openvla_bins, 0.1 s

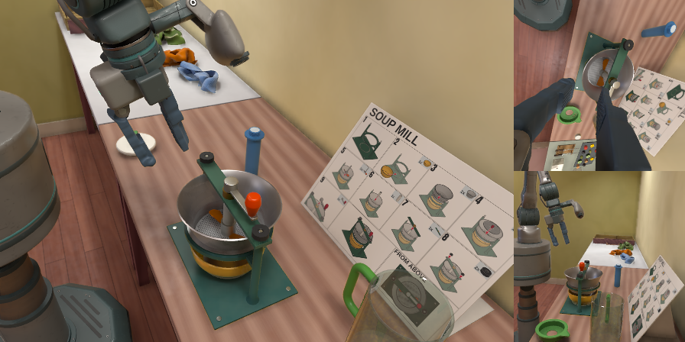R -122 -45 569, 20 68 70, 84 -49 23, 41. Camera 1413, 8 -80 -60

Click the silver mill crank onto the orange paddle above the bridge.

done
